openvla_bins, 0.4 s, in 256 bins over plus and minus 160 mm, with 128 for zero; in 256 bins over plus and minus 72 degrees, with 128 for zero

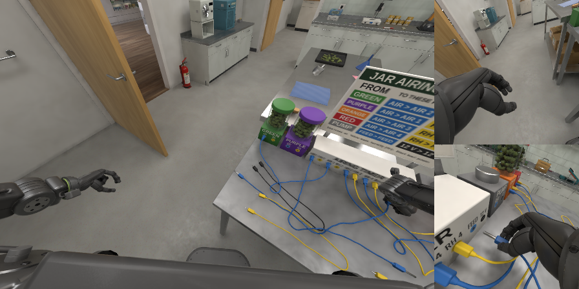R 705 234 592, 21 35 91, 83 43 -36, 9, tips 14 29 105, 20 50 105, 7 50 104, -9 36 47, -19 36 43. L -382 152 539, 37 59 71, 2 77 -64, 21, tips 12 -22 105, 20 -56 105, 6 -56 105, -8 -33 56, -18 -33 50. Base. Head 4 50. Camera 651, 0 -64 -77

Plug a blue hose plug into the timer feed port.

128 128 129 128 128 128 0 128 128 129 128 128 128 128 129 129 128 128 128 128 128 128 128 128 128 128 128 128 67 128 128 128 128 128 128 128 128 128 128 128 128 128 128 128 128 128 128 128 128
